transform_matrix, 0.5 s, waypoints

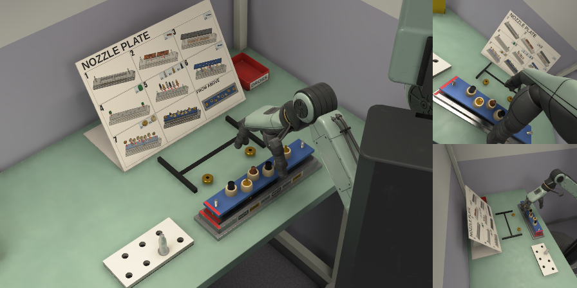R 337 342 128, 0 0 -100, 53 85 0, 115, tips 20 -12 147, 31 125 149, 8 124 150, -13 48 80. Base. Camera -728 100 1235, 68 22 -70, 30 -96 -2
matrix: -0.851 0.526 -0.004 0.337 0.526 0.851 0.001 0.342 0.004 -0.001 -1.000 0.128; gripper: 0.115; thumb: 0.020 -0.012 0.147; index: 0.031 0.125 0.149; middle: 0.008 0.124 0.150; ring: -0.013 0.048 0.080
base: 0.000 0.000 0.000

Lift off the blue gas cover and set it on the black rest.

matrix: -0.851 0.526 -0.004 0.337 0.526 0.851 0.001 0.342 0.004 -0.001 -1.000 0.109; gripper: 0.097; thumb: 0.019 0.003 0.149; index: 0.031 0.115 0.150; middle: 0.008 0.116 0.150
